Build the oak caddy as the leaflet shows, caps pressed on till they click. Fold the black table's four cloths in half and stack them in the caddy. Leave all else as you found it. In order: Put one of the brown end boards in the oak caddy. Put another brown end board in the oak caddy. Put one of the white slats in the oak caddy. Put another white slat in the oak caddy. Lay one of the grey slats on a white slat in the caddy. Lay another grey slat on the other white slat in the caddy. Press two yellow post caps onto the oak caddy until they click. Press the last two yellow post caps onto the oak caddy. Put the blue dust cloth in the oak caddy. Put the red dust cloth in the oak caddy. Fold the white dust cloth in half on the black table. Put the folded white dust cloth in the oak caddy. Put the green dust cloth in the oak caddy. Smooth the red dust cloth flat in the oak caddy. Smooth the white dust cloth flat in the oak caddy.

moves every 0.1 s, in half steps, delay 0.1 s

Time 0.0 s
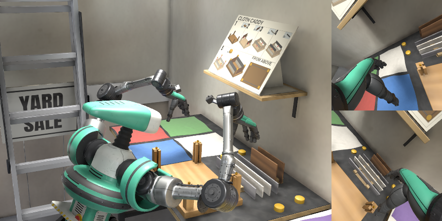C520 R572654596501600500575499566096t515488623i521606624m504606625r487607622l472604602e546669524 L516659676501600499425500434096t515512623i521394624m504394625r487393622l472396602e434645707

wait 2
R500502500 L500502500
Re496494493 Le496492500
Re491488489 Le491486500
Re489484485 Le491482500
Re488486484 L498504501e492484502
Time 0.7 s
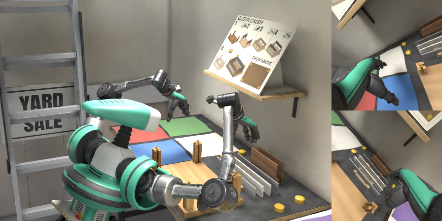C520 R572654596501600500575499566096t515488623i521606624m504606625r487607622l472604602e545668522 L516659676501600499424500435096t515512623i521394624m504394625r487393622l472396602e433643707

R501502502e485482481 Le488478500
R501504502e484478479 Le488476500
Re483476478 L500502500e488474500
Re480472477 Le486470499
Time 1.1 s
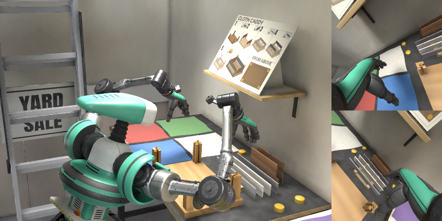C520 R572655596501600500575500566096t515488623i521606624m504606625r487607622l472604602e542664519 L516659676500600499425500434096t515512623i521394624m504394625r487393622l472396602e431639707

R499502498e480472477 Le486468499
Re480468477 L500502500e485466497
Re478466478 Le486464496
Re481466478 Le486468496
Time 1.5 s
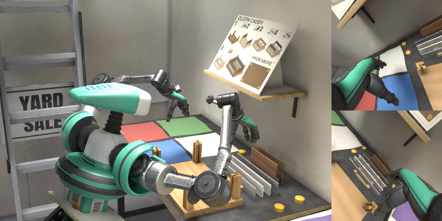C520 R572655596500600500575500566096t515488623i521606624m504606625r487607622l472604602e538657514 L516659676501600499425500434096t515512623i521394624m504394625r487393622l472396602e427631706

Re482466480 Le489468497
Re482466480 L498502501e489468497
Re480462481 Le488466495
Re480460481 Le490464494
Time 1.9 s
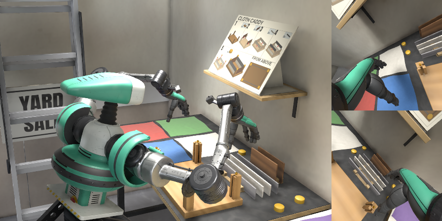C520 R572655596500600500575500566096t515488623i521606624m504606625r487607622l472604602e534649509 L516659676501600499425500434096t515512623i521394624m504394625r487393622l472396602e425624705

R499500498e481460483 L499500498e492464493
Re484460484 L499500498e492466493
Re485460485 Le492466493
Re486460487 Le493466492
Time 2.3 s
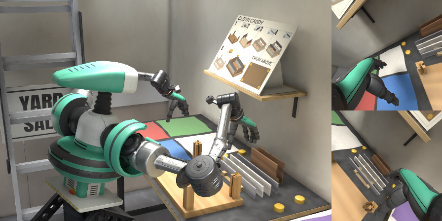C520 R572655596500600500575500566096t515488623i521606624m504606625r487607622l472604602e530641505 L516659676501600499425500434096t515512623i521394624m504394625r487393622l472396602e423616704

Re487460489 Le494468494
Re487460489 L498498501e494468494
R499498498e491464491 Le494472494
Re492472493 Le497478495
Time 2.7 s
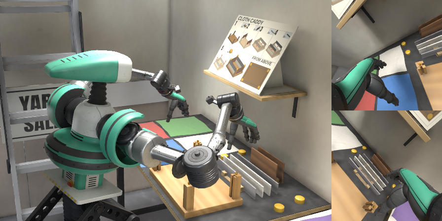C520 R572655596500600500575500566096t515488623i521606624m504606625r487607622l472604602e527632503 L516659676501600499425500434096t515512623i521394624m504394625r487393622l472396602e422609702

Re495478496 Le498482497
Re495480496 L499498498e498484497
L499496498e499490498
Le497492499
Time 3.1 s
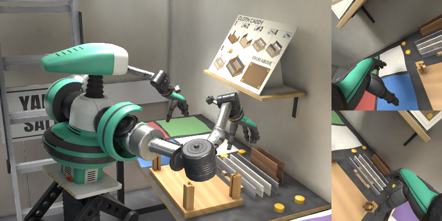C520 R572655596500600500575500566096t515488623i521606624m504606625r487607622l472604602e526626502 L516659676501600499425500434096t515512623i521394624m504394625r487393622l472396602e422604701

R498496501
hold
R500496500
hold
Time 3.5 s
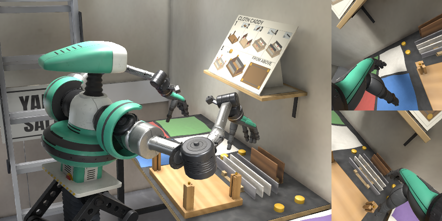C520 R572655596500600500575500566096t515488623i521606624m504606625r487607622l472604602e525625501 L516659676501600499425500434096t515512623i521394624m504394625r487393622l472396602e422604701

hold
R498498501 L497496502
R495498507 L492498507 B500498498
R493498516499498498500 L488498511 B501496495
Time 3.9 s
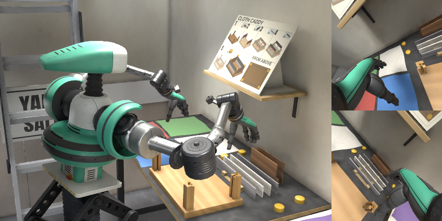C520 R572655596500600500575500566096t515488623i521606624m504606625r487607622l472604602e525625501 L516659676501600499425500434096t515512623i521394624m504394625r487393622l472396602e421604701

R491498521500496500500 L483498514500498500500 B501495492
R490500526500496500500 L478498519500496500500 B501494490
R485498534500496500500 L471498526500494500500 B501492488
R481498540500494500500 L465498528500494500500 B502490487
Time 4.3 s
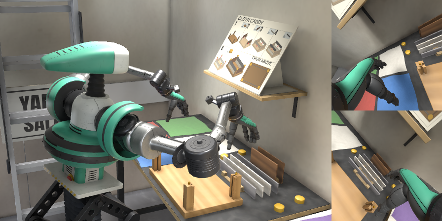C520 R572655596501600500575500566096t515488623i521606624m504606625r487607622l472604602e527623500 L516659676501600499424500435096t515512623i521394624m504394625r487393622l472396602e421604702

R481498545500494500500 L463498532501494502500e459498509 B502488485
R480498550500494500500 L460500536501492502500 B502487482
R477498554502492499500 L454498537500492500500 B502487481
R472500557502492499500 L449500540500492500500 B503486480
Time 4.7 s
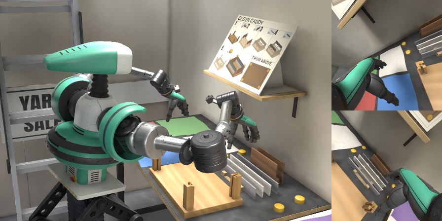C520 R572655596501600499575500566096t515488623i521606624m504606625r487607622l472604602e532618498 L516659676501600499425500434096t515512623i521394624m504394625r487393622l472396602e421605701

R471498562500492500500 L447498545500492500500 B503485479
R472498564500490500500e525474545 L447498545500492500500 B503485478
R473500563500490500500e523470545 L447498545501490502500 B503484478
R471498562502492499500 L445498545501490502500e436514504 B503484477
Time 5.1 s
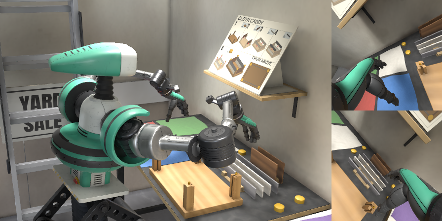C520 R572655597501600500575500566096t515488623i521606624m504606625r487607622l472604602e537614496 L516659676501600499425500434096t515512623i521394624m504394625r487393622l472396602e420609700

R471498562502492499500 L445500545500492500500e434516500 B502484478
R471496562500490500500 L446498544500492500500 B502484478
R470498560500492500500 L448500543499492503500 B502485479
R473498559503492501500 L452498541501492502500 B503486480
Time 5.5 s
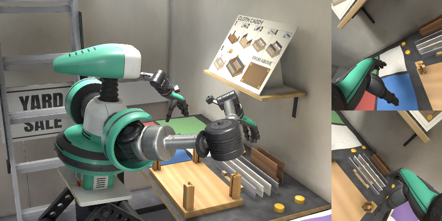C520 R572654596501600499575500566096t515488623i521606624m504606625r487607622l472604602e541608495 L516659676501600499425500434096t515512623i521394624m504394625r487393622l472396602e419613697

R476500555501492502500 L455498539500492500500 B503487481
R478500551500494500500 L459500537500492500500 B502487482
R480498546502494499500 L461500533500494500500 B502489484
R482498538502494499500 L465498528500494500500 B502490486
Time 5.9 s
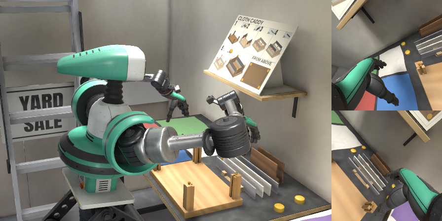C520 R573655596500600500575500566096t515488623i521606624m504606625r487607622l472604602e545605494 L516659676501600499425500434096t515512623i521394624m504394625r487393622l472396602e418618693

R484498532500494500500 L472498525 B501492488
R486498528 L478500522500496500500 B501493490
R489498522500498500500 L481500515 B501495493
R494498515 L487500510500498500500 B501496495
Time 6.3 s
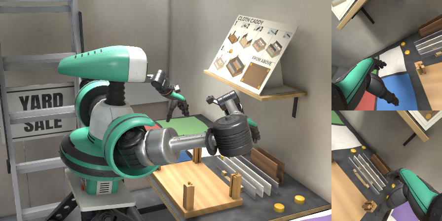C520 R572654595500600500575500566096t515488623i521606624m504606625r487607622l472604602e546604493 L516659675501600499425501434096t515512623i521394624m504394625r487393622l472396602e417622689

L494498506
R498500501
hold
hold
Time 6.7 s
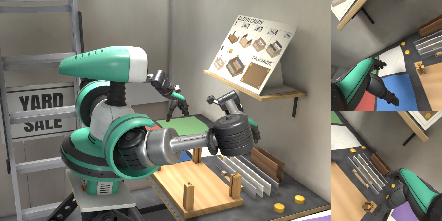C520 R572655595500600500575500566096t515488623i521606624m504606625r487607622l472604602e547603493 L516659675501600499424500435096t515512623i521394624m504394625r487393622l472396602e417623688

R500498500
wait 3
L502500499m500501500r500501500
L509502495499502498500t500494501i500506501m500506500r500506500l500504502
L518502492496502497500t500489501i500511501m500512500r500512500l500509504
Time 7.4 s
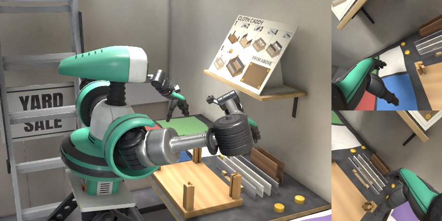C520 R572654596500600500575500566096t515488623i521606624m504606625r487607622l472604602e547603493 L516659675501600499424500435096t515512623i521394624m504394625r487393622l472396602e417623688

L532504487495504498500t500488501i500512501m500512500r500512500
L545508482494504497500t500487500i500512500m500512500r500512500l500504502
L554510477493506495500t500488500i500511500m500512500r500512500l501506503
L557510475492506493500t500488500i500511500m500512500r500512500l501510503
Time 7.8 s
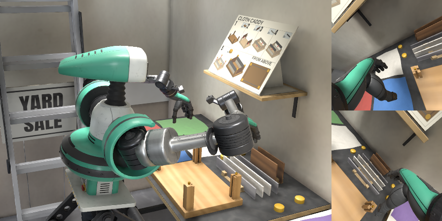C520 R572654596500600500575500566096t515488623i521606624m504606625r487607622l472604602e547603493 L523660672503600496423499437076t515499624i521408626m504408625r488407622l472404606e423621690

L557510475492506493500t500487500i500511500m500512500r500512500l500515502
L557510475492506493500t500489500i500511500m500512500r500512500l500514501
L559510474492506493500t500490500i500512500m500512500r500512500l500511500
L560510476492506493500t500491500i500511500m500511500r500510500l500512500
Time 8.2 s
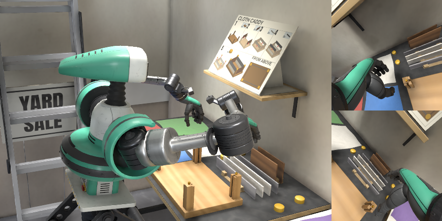C520 R572654596500600500575500566096t515488623i521606624m504606625r487607622l472604602e547603493 L536662667507599489420499440046t515483624i521423626m504423625r488423622l472419609e434618691

L560510476492506493500t500492500i500506500m500505500r500505500l500505500e547490499
L559510474492508493500t500497500i500504500m500503500r500503500l500505500e548488496
L557510475492508493500t500501500e546492493
L557512475492506493500t500496499i500504499m500503499e546498493
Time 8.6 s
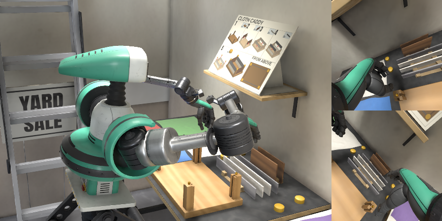C520 R572654596500600500575500566096t515488623i521606624m504606625r487607622l472604602e547603493 L549664661510598482416499445027t515474625i521433626m504432625r488432622l472429609e445615690

L560510476491506491500t500498500i500500499m500501500e545498491
L560512476492506493500i500499500
L558510477492506493500
L557514475492506493500
